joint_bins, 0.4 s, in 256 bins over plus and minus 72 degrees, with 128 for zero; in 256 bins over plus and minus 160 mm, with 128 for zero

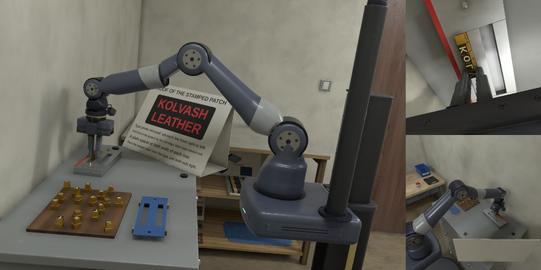R joints 12 61 45 0 72 84, 680 -126 990, 1 0 -100, -100 9 -1, 11. Torso joints 587. Base. Camera 377 1059 1379, -5 -97 -23, -99 2 11

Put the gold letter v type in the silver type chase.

128 128 128 128 128 127 60 128 128 128 128
